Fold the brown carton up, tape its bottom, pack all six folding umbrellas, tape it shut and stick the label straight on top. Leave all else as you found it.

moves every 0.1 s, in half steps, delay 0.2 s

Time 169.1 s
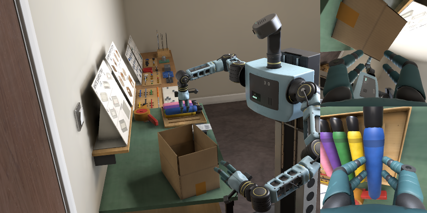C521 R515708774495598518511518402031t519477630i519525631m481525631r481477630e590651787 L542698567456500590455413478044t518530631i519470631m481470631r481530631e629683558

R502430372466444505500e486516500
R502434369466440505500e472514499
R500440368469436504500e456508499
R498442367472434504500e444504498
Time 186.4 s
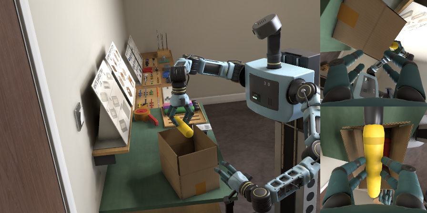C521 R505669622491600496594510532030t519476630i519523630m481522630r481476630e526624699 L542698566456500590455413478044t518530631i519470631m481470631r481530631e630683558

R490622468496500510500
R490636489494500510500
R492642497495500508500
R494644499496500507500
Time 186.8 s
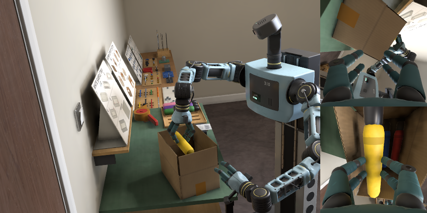C521 R503687613486599496593515532030t519476630i519523630m481522630r481476630e527631691 L542698566456500590455413478044t518530631i519470631m481470631r481530631e630683558

R496642500497500505500
R499636502
R501624503499500502500
R502600504
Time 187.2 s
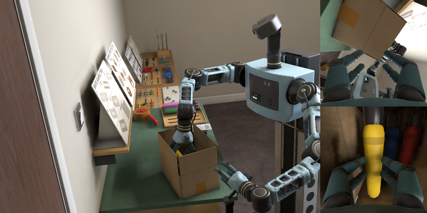C521 R501713612483598494593518532030t519476630i519523630m481522630r481477630e526642690 L542698566456500590455413478044t518530631i519470631m481470631r481530631e630683558

R502574504
R502544504
hold
Rt500511497i500481493m500482493r500521493
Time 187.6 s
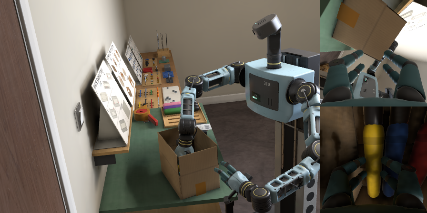C521 R501724613483598494593518532030t519476630i519522629m481522629r481476630e527649688 L542698566456500590455413478044t518530631i519470631m481470631r481530631e630683558

Rt500507498i500488496m500489496r500515495
Rt500499500i500499500m500499499r500506498
Rt500496501i500506501m500506501r500499500
R501506503t500499501i500502501m500502501
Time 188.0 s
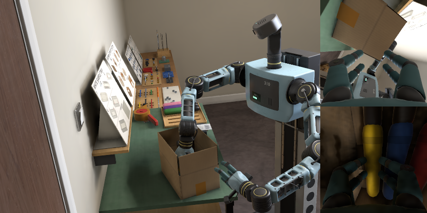C521 R502725613482598494593519532025t519477629i519519628m481519628r481478629e527649688 L542698566456500590455413478044t518530631i519470631m481470631r481530631e630683558

Rt500502500i500499500m500499500r500501500
Rt500500499i500501500m500501500r500499500
Rt500497499i500503500m500503500r500497500
Rt500493500i500510501m500510501r500492501
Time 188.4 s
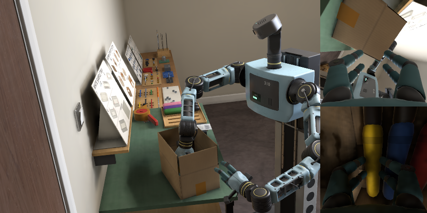C521 R502725613482598494593519532027t519476630i519520628m481519628r481476629e527649688 L542698566456500590455413478044t518530631i519470631m481470631r481530631e630683558

Rt500491501i500514502m500514502r500490501
Rt500494501i500517503m500517503r500492501
Ri500517503m500518503r500497501
Rt500500501i500517503m500518503
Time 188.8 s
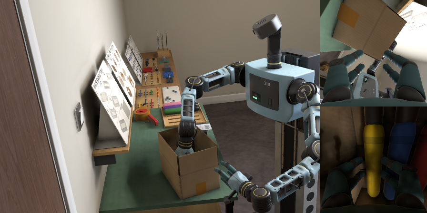C521 R501724613483598494593518532043t519467630i519526629m481526629r481467630e527649688 L542698566456500590455413478044t518530631i519470631m481470631r481530631e630683558

Ri500516502m500517502
R505496503i500511501
R508486503
R511464505i500506500
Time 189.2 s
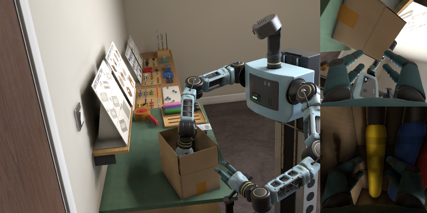C521 R501725613483598494593518532054t519467631i519537632m481537631r481467631e527650688 L542698566456500590455413478044t518530631i519470631m481470631r481530631e630683558

R513436506t500502500i500498500m500498500r500503500
R512408507501500498500t500506499i500489499m500488499r500509499
R510384506500500496500t500509498i500481497m500481497r500515497
R507366507501500494500t500497500i500496499m500496499r500496500
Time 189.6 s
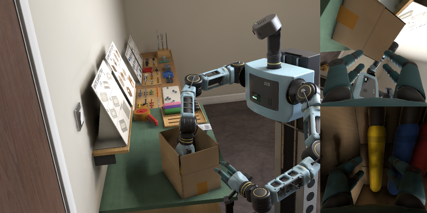C521 R503717613483598494593518532051t519470631i519537632m481537632r481470631e526645690 L542698566456500590455413478044t518530631i519470631m481470631r481530631e630683558

R506358506503500492500m500502500r500492501e506434501
R508354505503500492500
R508352505504500490500
R510364522
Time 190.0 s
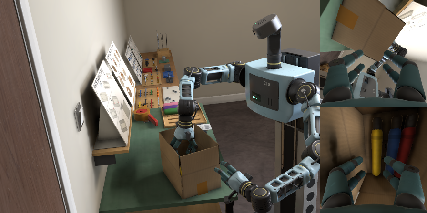C521 R504692614486599495594515532049t519467631i519532631m481532631r481468631e526635692 L542698566456500590455413478044t518530631i519470631m481470631r481530631e630683558

R509388553503502495500
R508422590504512498500
R506456622503530499500
R507482639502544501500
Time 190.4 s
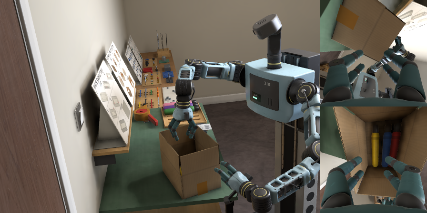C521 R506674622488599496595512529050t519467631i519533631m481533631r481467631e526626698 L542698566456500590455413478044t518530631i519470631m481470631r481530631e630683558

R508498646503550502500
R508504649504550500500
R507508648504548500500
R507512648504546500500
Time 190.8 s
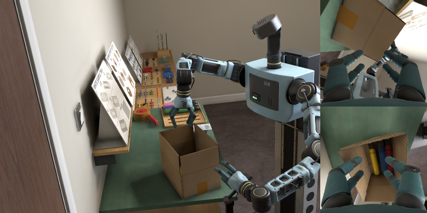C521 R506673643486599499599514506050t519467631i519533631m481533631r481467631e523624719 L542698566456500590455413478044t518530631i519470631m481470631r481530631e630683558

R507516648504544500500
R507516648504542500500e531518621
R507518648504540500500e539524619
R508518646504538500500e547532617
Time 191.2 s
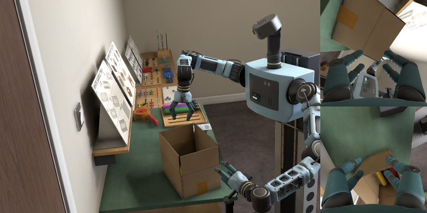C521 R507676666486599504597515482050t519467631i519533631m481533631r481467631e526626740 L542698566456500590455413478044t518530631i519470631m481470631r481530631e630683558

R508522646504538500500e555542612
R508522646504536500500e564548609
R508524646504536500500
R506524645504536500500
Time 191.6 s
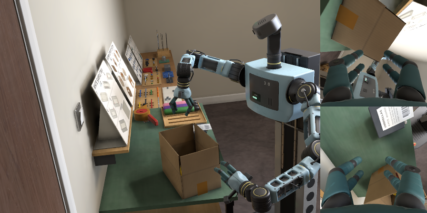C521 R508679693486599508590516460050t519467631i519533631m481533631r481467631e535633760 L542698566456500590455413478044t518530631i519470631m481470631r481530631e630683558

R506526645504536500500
R506526645504536500500
R509526645503536502500
R509528645503536502500
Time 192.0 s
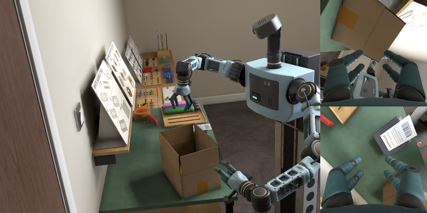C521 R509683714487599511582517445050t519467631i519533631m481533631r481467631e550643775 L542698566456500590455413478044t518530631i519470631m481470631r481530631e630683558

R509530645503536502500e601560542
R507532644504536500500e598546533
R507532644504538500500e596524527
R507532644503538502500e592494522
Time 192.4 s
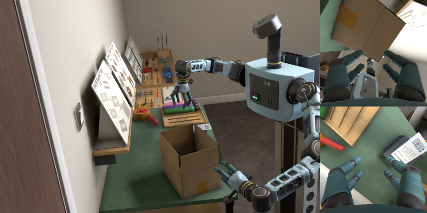C521 R510688737489598514569518430050t519467631i519533631m481533631r481467631e567653783 L542698566456500590455413478044t518530631i519470631m481470631r481530631e630683558

R508532646505540503500e584488517
R508532646505540503500e574494511
R506534645505540503500e561502505
R507538644505542503500e547506501
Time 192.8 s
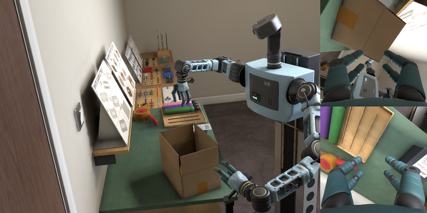C521 R510693760491598517552519417050t519467631i519533631m481533631r481467631e582653786 L542698566456500590455413478044t518530631i519470631m481470631r481530631e630684558

R507542644505546503500
R508546642505550503500
R507548639505552503500
R508556635505546503500e503506499
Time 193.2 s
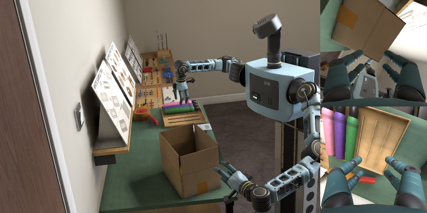C521 R511701786496598520526521406050t519467631i519533631m481533631r481467631e589653787 L542698566456500590455413478044t518530631i519470631m481470631r481530631e629683558

R507570625503534502500
R506566600503520502500
R506544563
hold
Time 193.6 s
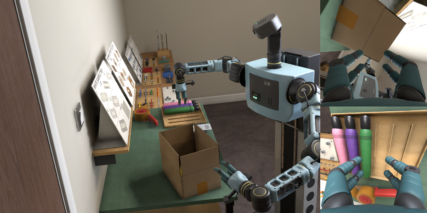C521 R512710803499598522509522403050t519467631i519533631m481533631r481467631e589654786 L542698567456500590455413478044t518530631i519470631m481470631r481530631e630683558

hold
hold
hold
R500524507499502502500
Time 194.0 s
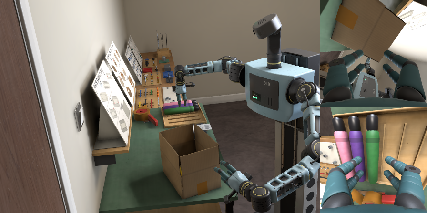C521 R512713807499597523508523403050t519467631i519533631m481533631r481467631e589654786 L542698566456500590455413478044t518530631i519470631m481470631r481530631e630683558

R497546512499504502500
R495560516e487508499
R496556514e485514498
R500548512e489512498
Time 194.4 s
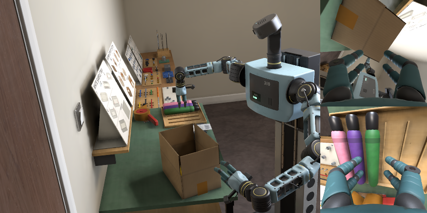C521 R511720809499597522506522403050t519467631i519533631m481533631r481467631e587655786 L542698567456500590455413478044t518530631i519470631m481470631r481530631e630683558

R501538510
R503524507
hold
hold
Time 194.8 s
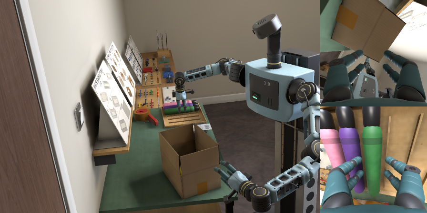C521 R511726810499597522506522403050t519467631i519533631m481533631r481467631e585656786 L542698567456500590455413478044t518530631i519470631m481470631r481530631e630683558

R503500499
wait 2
Rt500512500i500488500m500488500r500512500
hold
Rt500502500i500497500m500497500r500504500
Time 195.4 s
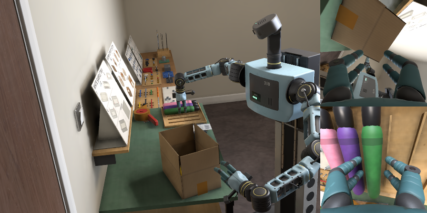C521 R511726810499597522506522403046t519469631i519531631m481531631r481469631e586656786 L542698567456500590455413478044t518530631i519470631m481470631r481530631e630683558

Rt500506497i500489497m500489496r500511496
Rt500515494i500478492m500476491r500523491
Rt500520492i500470487m500470487r500531486
Rm500470487
